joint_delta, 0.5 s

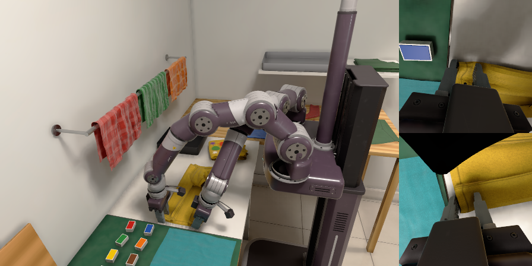R joints -65 81 -13 71 146 -41 -90, 367 265 778, 37 -8 -93, -1 -100 9, 32. L joints 12 44 42 59 8 37 -19, 503 265 774, -1 -9 -100, -1 -100 9, 32. Torso joints 688. Base. Camera 114 988 1565, 26 -84 -48, -96 -27 -5

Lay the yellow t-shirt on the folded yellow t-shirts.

R501501501500500501499490 L500503500498502500498490 B500500500
